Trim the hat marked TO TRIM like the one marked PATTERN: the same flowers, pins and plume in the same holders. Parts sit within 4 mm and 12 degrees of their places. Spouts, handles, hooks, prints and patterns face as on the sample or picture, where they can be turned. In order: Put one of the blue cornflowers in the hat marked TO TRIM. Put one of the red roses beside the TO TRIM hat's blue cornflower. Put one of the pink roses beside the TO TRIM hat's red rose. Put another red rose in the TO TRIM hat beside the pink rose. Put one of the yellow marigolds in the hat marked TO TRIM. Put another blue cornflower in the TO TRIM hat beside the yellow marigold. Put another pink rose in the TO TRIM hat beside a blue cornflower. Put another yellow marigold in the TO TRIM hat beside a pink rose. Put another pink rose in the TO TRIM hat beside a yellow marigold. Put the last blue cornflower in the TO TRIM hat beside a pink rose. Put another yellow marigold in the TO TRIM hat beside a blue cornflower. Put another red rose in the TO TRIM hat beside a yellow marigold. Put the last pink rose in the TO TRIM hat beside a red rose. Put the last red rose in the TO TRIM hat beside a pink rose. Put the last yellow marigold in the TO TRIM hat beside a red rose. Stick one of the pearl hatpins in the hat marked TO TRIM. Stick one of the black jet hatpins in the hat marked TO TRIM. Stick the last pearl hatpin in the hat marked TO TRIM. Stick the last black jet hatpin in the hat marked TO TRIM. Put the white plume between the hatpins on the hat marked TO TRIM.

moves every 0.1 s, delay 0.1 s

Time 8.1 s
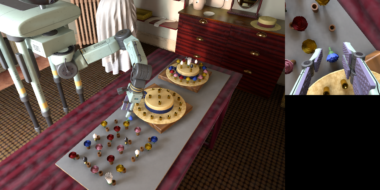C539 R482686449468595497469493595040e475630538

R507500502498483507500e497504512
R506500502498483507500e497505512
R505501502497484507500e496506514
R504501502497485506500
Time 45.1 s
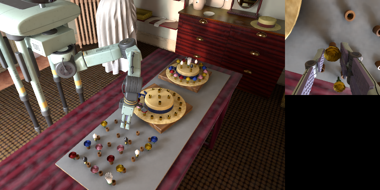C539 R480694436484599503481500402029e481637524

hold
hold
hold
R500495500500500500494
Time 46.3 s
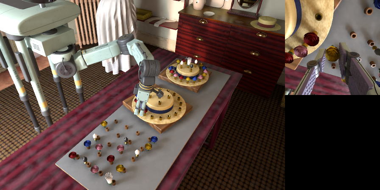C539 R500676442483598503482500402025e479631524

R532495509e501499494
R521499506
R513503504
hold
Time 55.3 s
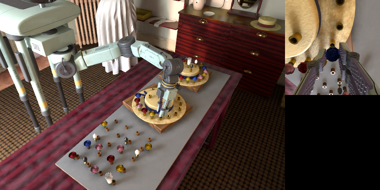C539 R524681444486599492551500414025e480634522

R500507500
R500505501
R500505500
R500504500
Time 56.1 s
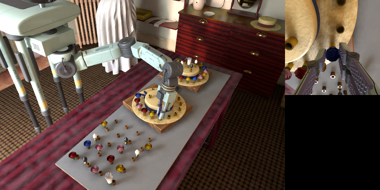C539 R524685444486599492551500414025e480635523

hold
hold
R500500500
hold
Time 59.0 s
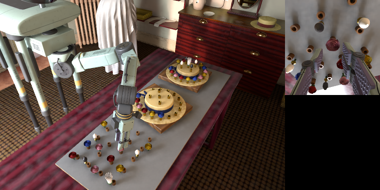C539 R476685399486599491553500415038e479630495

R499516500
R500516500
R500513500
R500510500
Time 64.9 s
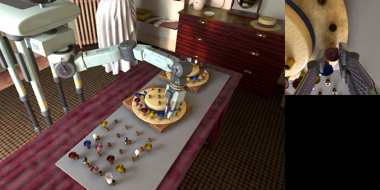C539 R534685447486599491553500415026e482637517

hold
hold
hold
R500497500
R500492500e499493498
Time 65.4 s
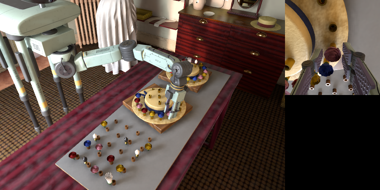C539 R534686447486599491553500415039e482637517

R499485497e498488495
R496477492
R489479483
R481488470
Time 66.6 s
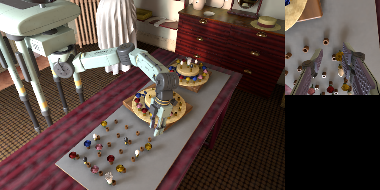C539 R512680410486599491554500416039e480632494

R487508480
R492508488
R497506495
hold
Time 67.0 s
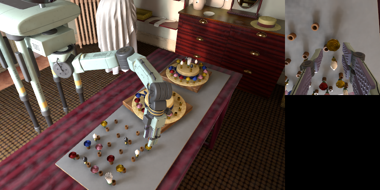C539 R508684403486599491555500416039e480634491

hold
hold
R500506500
R500512499
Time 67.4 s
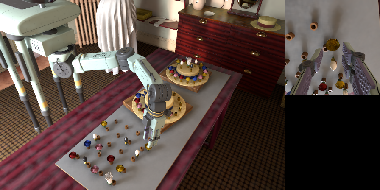C539 R508684403486599490555500416039e480634491

R500516499
R499516500
R499514500
R500510500
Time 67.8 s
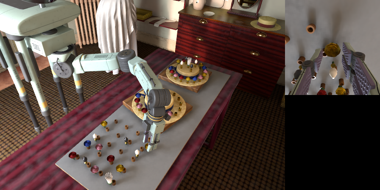C539 R507692402486599490555500416039e481638491

R501507500
R501504500e500499499
Re499496501
hold
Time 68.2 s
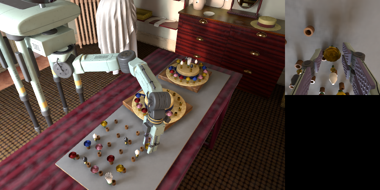C539 R508694402486599491555500416039e481639491

R500500501
R500501501500500500483
hold
hold
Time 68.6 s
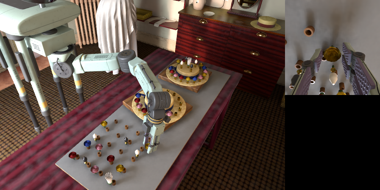C539 R508694402486599490555499416038e481638492

hold
hold
hold
hold
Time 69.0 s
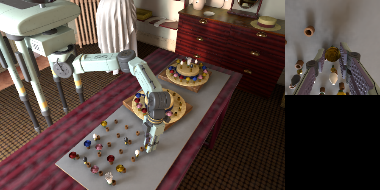C539 R508694402486599490555499416026e481638492

hold
R500495500
R500488500500500500495
R503478504
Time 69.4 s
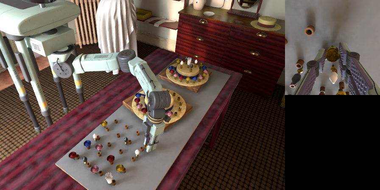C539 R508692402486599490555499416026e481638492

R508471510
R517471522
R524477532e500488518
R528482537e501490519
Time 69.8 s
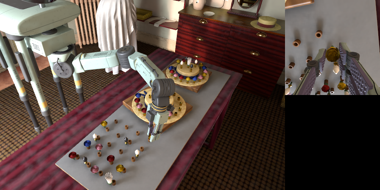C539 R513681409486599490555499416025e481634494

R529485539e501493519
R529488539e501494517
R529489539501500500500
R531489540
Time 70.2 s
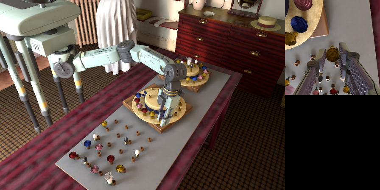C539 R527674429486599490555500416025e481630505

R530490540
R529492539e500497508
R528495536e499497505
R524501530e500501504
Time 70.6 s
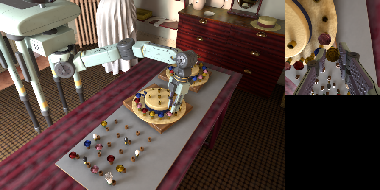C539 R539670446486599490555500416025e480630508

R518507524e501504505
R510510514
R505509506
R501505501
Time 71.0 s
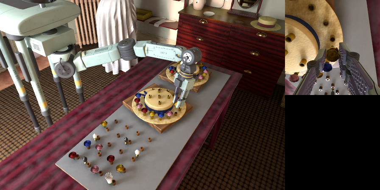C539 R544674453486599491555500416025e481632510

R500502500
hold
hold
R500507499
R500513499
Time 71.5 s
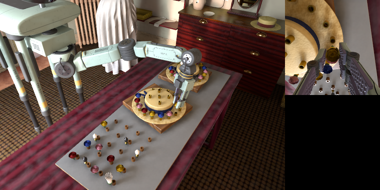C539 R544674453486599491555500416025e481632510

R500515500
R500513501
R500510500
R500509500
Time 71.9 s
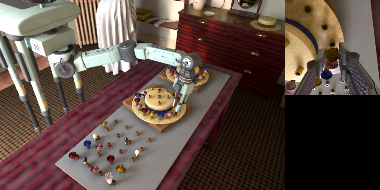C539 R544680453486599491555500416025e482635512

R500508500
R500507500
R500505500
R500504500
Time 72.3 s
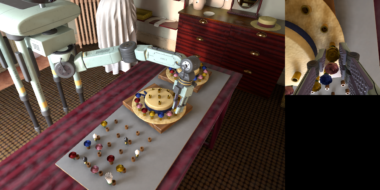C539 R544684453486599491555500416025e482637513

R500503500
R500503500
hold
hold
R500501500500500500513
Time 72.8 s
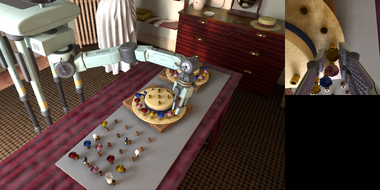C539 R544685453486599491555500416025e482637513

hold
hold
hold
hold
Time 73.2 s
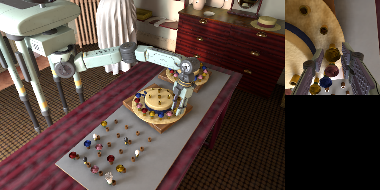C539 R544685453486599491555500416038e482638513

hold
R500497500e499495499
R500492500
R496483498
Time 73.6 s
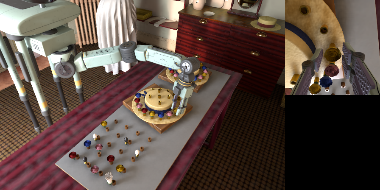C539 R544684453486599491555500416038e482636513

R489475494
R478477488
R464485481e496489514
R456495477500499501500e496490515
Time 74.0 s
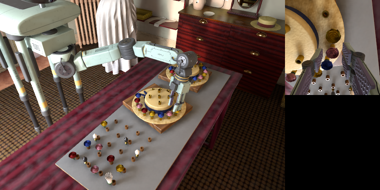C539 R535675448487599491555500416038e480631516

R452500474e496493513
R452503474e498496508
R451505474e499497504
R452504475e499497500
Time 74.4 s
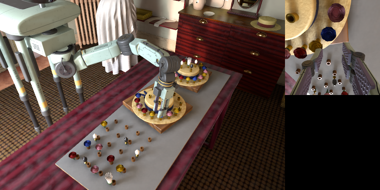C539 R517675438486599491556500417038e479629519

R452504474e499497497
R452504474e500497493
R452504474500499501500e500496490
R453504474e500496487
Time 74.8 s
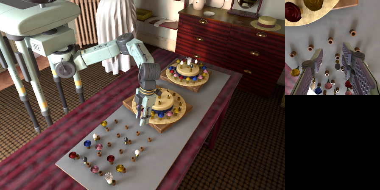C539 R494677425486599491556500417038e479627517

R453504474e500496484
R453504474e499495483
R452504474
R453504475e502506476
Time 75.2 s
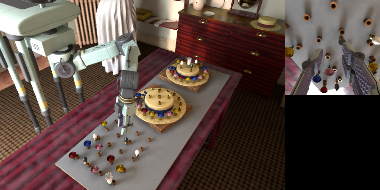C539 R476679415486599491556500417038e479625511

R454505475e503512473
R459506478500499500500
R466507482
R477507487
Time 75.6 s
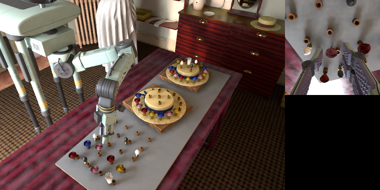C539 R457681404486599491557500418038e479627500

R486508493
R493506497
R498502499
hold
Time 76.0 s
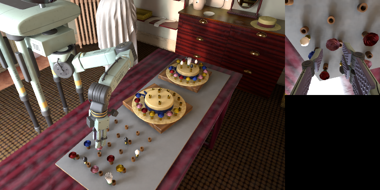C539 R452684401486599491557500418038e479628495

hold
hold
R500506500
R500513499e501503500
R500517499
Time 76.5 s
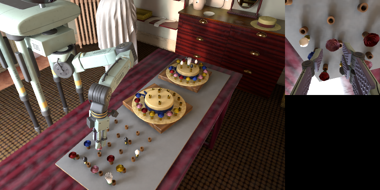C539 R452687401486599491557500418038e479629495

R500516500
R500513501
R501510500
R500507500
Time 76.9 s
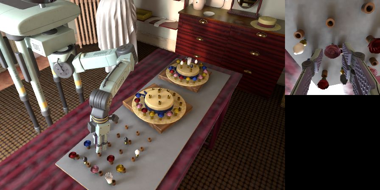C539 R452693401486599491557500418038e480632495

R500504500
R500502500
hold
R500500500499500500484
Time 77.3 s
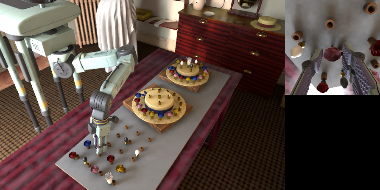C539 R452694401486599491557500418038e480633495

hold
R500500500500500500500
hold
hold
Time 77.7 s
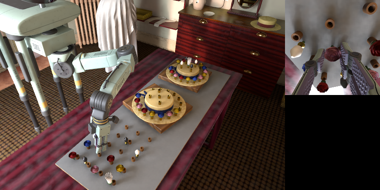C539 R452694401486599490557500418029e481633495

hold
R500500500500500500490
hold
hold
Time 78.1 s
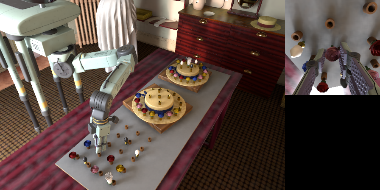C539 R452694401486599490557500418027e481633495

R500500500500500500504
hold
hold
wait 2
R500494500
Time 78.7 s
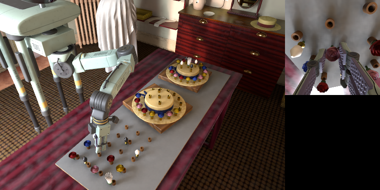C539 R452694401486599490557500418025e481633495

R501487501e498491501
R506477504500499500500e497486506
R513470508500497500500
R526472515500495500500
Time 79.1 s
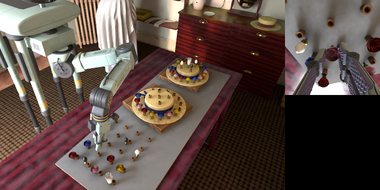C539 R453688402486599490558500418025e480630496

R538479522500494500500e500493528
R545486527500494500500e500496531
R547490528501494500500e500499530
R547493528501493500500e500501527
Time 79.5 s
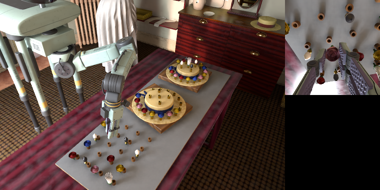C539 R467678411487598488564499423025e479627508

R546494527500493500500e499501524
R546494527500494500500e499503522
R547494528500494500500e498501520
R546494527501494499500e498500515
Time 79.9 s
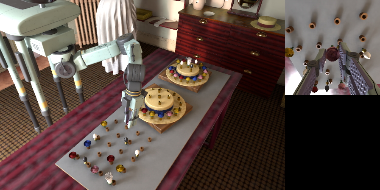C539 R490675425487598487572500431025e479628521

R547494528501493499500e498501513
R546494527500493499500e498500511
R547494528500494500500e498499508
R546493527500494500500
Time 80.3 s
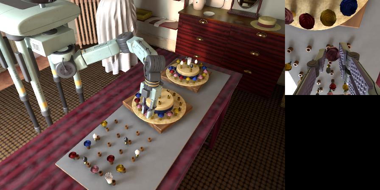C539 R508673436489598486578500437025e478628525

R547493528500493499500
R546494527501494499500
R547495527501494499500e501499492
R546497526500493499500e502499489
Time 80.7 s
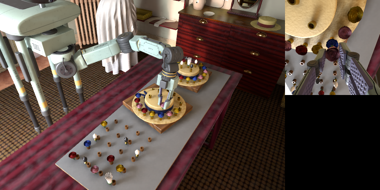C539 R528670448490598486583500445025e478629525

R544500526500493499500e503502486
R536507520500494499500e504505486
R527513515501494499500
R515513508501496499500
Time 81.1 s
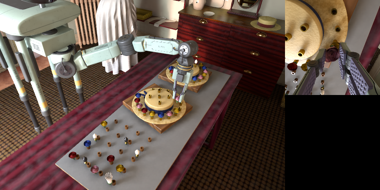C539 R546670460491598485588500453025e480630520

R507511503500497499500
R502506500
hold
hold
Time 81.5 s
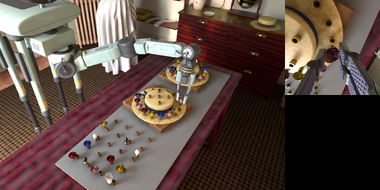C539 R551674462493599485591500458025e480633519

R500506499
R500513499
R500516500
R500513501
